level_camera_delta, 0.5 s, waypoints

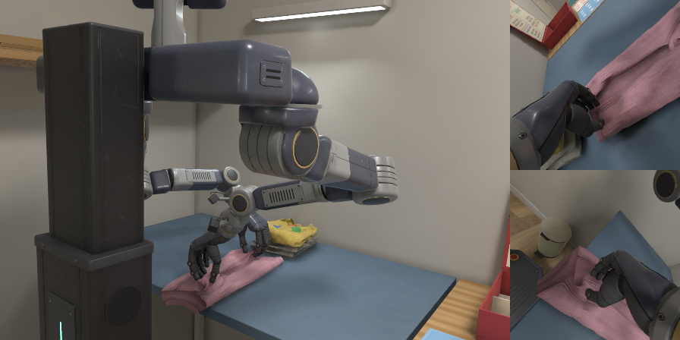R -110 443 1049, 3 100 0, -88 3 48, 28, tips 15 25 124, 21 68 125, 4 68 125, -13 69 122, -28 71 109. L 5 458 1293, -1 100 4, -83 -3 56, 25, tips 15 -27 124, 21 -67 125, 4 -67 125, -12 -68 122, -28 -69 109. Base. Camera 484, 1 16 99, 100 -4 0

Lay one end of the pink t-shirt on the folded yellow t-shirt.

R506498495492501486504t500498500i500502500m500502500r500501500l500503500 L507497498490500485505t500502500i500498500m500498500r500498500l500498500
